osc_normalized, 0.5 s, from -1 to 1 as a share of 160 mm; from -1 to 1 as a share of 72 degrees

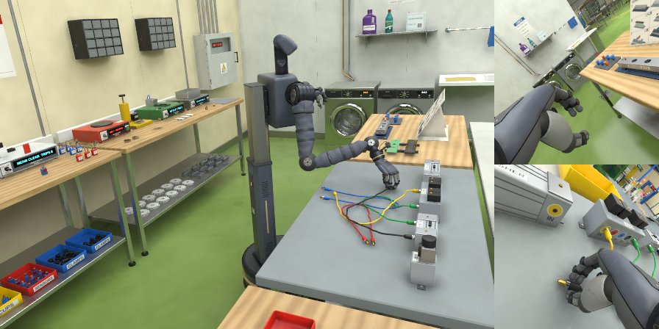R 364 -542 15, 1 0 -100, 28 -96 0, 18, tips 15 31 125, 24 63 125, 7 63 125, -10 40 66, -21 39 60. L 489 409 244, 32 14 -94, -81 -47 -35, 33, tips 15 -23 124, 23 -71 125, 6 -70 126, -10 -40 66, -21 -39 59. Base. Camera -712 -2030 778, 24 91 -33, 96 -28 -8

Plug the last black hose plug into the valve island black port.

[0.000, 0.000, 0.000, 0.000, 0.000, 0.000, 1.00, 0.001, 0.011, -0.003, 0.000, -0.029, 0.001, -0.002, -0.008, -0.001, 0.000, 0.000, 0.000, 0.000, 0.000, 0.000, 0.000, 0.000, 0.000, 0.000, 0.000, 0.000, 0.32, 0.000, 0.000, 0.000, 0.000, 0.000, 0.000, 0.000, 0.000, 0.000, 0.000, 0.000, 0.000, 0.000, 0.000, 0.000, 0.000, 0.000, 0.000]
